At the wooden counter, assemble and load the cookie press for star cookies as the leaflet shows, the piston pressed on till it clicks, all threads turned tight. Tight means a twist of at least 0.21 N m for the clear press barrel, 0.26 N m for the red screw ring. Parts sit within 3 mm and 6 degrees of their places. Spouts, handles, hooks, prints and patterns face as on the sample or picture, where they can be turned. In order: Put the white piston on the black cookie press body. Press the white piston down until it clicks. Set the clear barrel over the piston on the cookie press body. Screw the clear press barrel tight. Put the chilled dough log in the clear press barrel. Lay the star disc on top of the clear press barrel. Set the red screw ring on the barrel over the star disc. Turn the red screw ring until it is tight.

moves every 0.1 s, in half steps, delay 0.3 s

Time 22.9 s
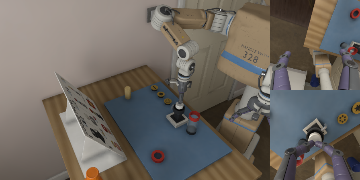C541 R554705460500600500520500598023t500478646i500518645e530607499 L602663379500600500424500565126t500575646i500426647e658580387

Ri500501500
hold
Rt500501500i500499500
hold
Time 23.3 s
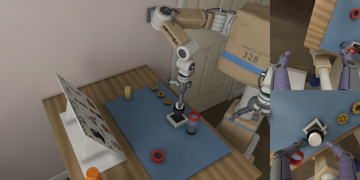C541 R554705460500600500520500598055t500464646i500535647e530607499 L602663379500600500424500565126t500575646i500426647e658580387

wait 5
R503504500
R503510500
R503514500
R503516500
R504516502
R506512500e502506490
R506506500
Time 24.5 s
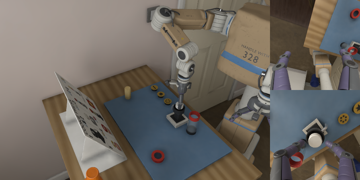C541 R554707460500600500520500598055t500464646i500535647e530610498 L602663379500600500424500565126t500575646i500426647e658580387

hold
hold
hold
Rt500505500i500495500
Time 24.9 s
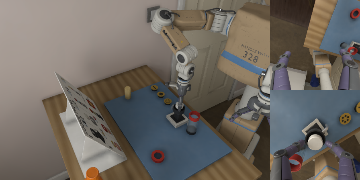C541 R554710460500600500520500598055t500464646i500535647e530611497 L602663379500600500424500565126t500575646i500426647e658580387

hold
Rt500505500i500495500
Rt500505500i500494500
Rt500505500i500494500
Rt500505500i500494500
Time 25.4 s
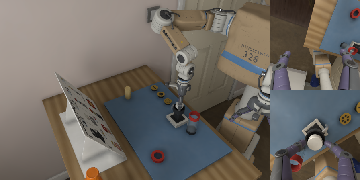C541 R554710460500600500520500598046t500469646i500531647e530611497 L602663379500600500424500565126t500575646i500426647e658580387

R503498500t500505500i500499499
Rt500512496i500480493
Rt500525490i500462483
Rt500534483i500450471
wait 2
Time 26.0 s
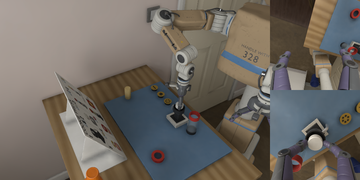C541 R554710460500600500520500598036t500474646i500527646e530611497 L602663379500600500424500565126t500575646i500426647e658580387

hold
hold
R503494500
hold
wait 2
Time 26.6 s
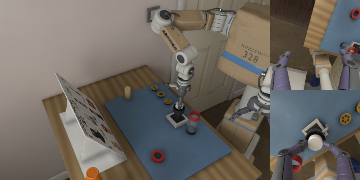C541 R554710460500600500520500598034t500476645i500526646e530611497 L602663379500600500424500565126t500575646i500426647e658580387

R503498500
R503500500
R503500500
hold
hold
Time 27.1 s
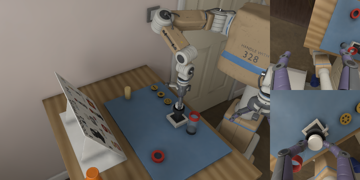C541 R554710460500600500520500598034t500476645i500526646e530611497 L602663379500600500424500565126t500575646i500426647e658580387

R501494501
R503490500
R504488502
R506486500
hold
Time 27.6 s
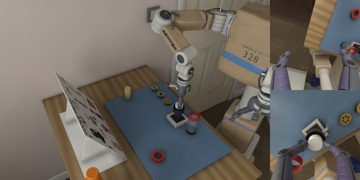C541 R554710460500600500520500598034t500476645i500526646e530611498 L602664379500600500424500565126t500575646i500426647e658580387

R503492500
hold
R503494500
hold
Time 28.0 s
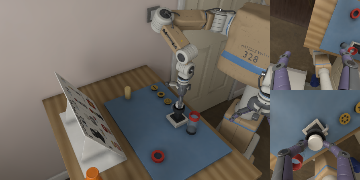C541 R554709460500600500520500598034t500476645i500526646e530610498 L602663379500600500424500565126t500575646i500426647e658580387

R504498502
R504502502
R503506500
R503504500
R504502502
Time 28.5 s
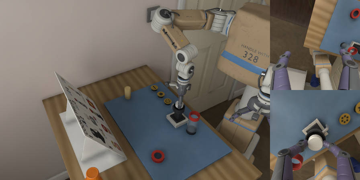C541 R554709460500600500520500598034t500476645i500526646e530610498 L602663379500600500424500565126t500575646i500426647e658580387

hold
hold
R503496500
R503498500t500526489i500461481
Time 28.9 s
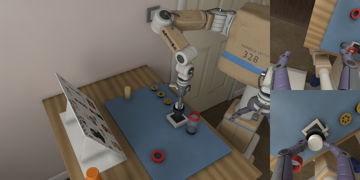C541 R554710460500600500520500598034t500476645i500526646e530611497 L602663379500600500424500565126t500575646i500426647e658580387

Rt500509497i500485496
R503496500500498500500t500499500i500501500
Rt500497500i500503500
R503496500t500496500i500504500
R504488502t500484500i500514500
R504478502t500486501i500515500
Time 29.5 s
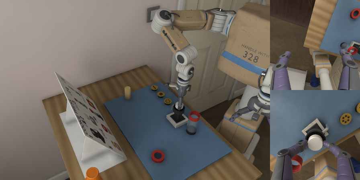C541 R554710460500600500519500598038t500474645i500528646e530611498 L602663379500600500424500565126t500575646i500426647e658580387

R506472497500496500500i500509500
R512470492500492500500
R525466477500484500500
R535466459500476500500i500499500
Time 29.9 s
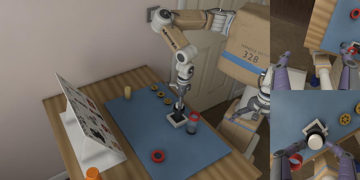C541 R554708460500600500519500598065t500460646i500541647e530609498 L602664379500600500424500565126t500575646i500426647e658580387

R547468445500470500500
R554474438500466500500e536478427
R553484439500468500500
R545492446500472500500
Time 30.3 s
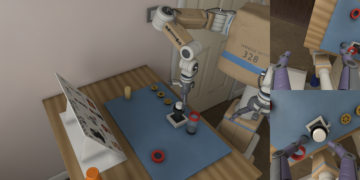C541 R559701454500600500505500600067t500458646i500542647e533604490 L602663380500600500424500565126t500575646i500426647e658580387

R532502464500480500500
R519508482500488500500
R510506493500494500500
hold
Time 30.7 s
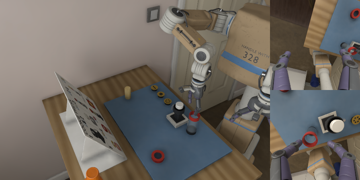C541 R568699442500600500484500599066t500458646i500541647e540603477 L602664379500600500424500565126t500575646i500426647e658580387

hold
hold
hold
R501498501
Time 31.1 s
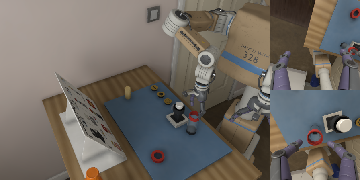C541 R570700440500600500480500598066t500458646i500541647e541603476 L602663379500600500424500565126t500575646i500426647e658580387

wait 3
R504508502
R504520502
R504534502
R501542501
R503536503
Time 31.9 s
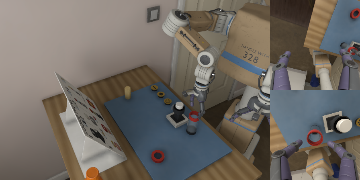C541 R570702440500600500480500598066t500458646i500541647e541605475 L602663379500600500424500565126t500575646i500426647e658580387

R504524502
R504510502497500500500
hold
hold
